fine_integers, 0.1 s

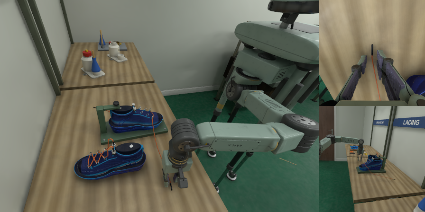R 741 176 19, 0 0 -100, 94 -35 0, 24. Base. Camera 954 359 577, -43 -64 -64, -87 48 10
74109,17610,1950,-25749,-17949,-2,2397,0,0,0

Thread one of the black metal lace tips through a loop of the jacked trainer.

74119,17591,1320,-25760,-17953,-3,994,-7,-6,2
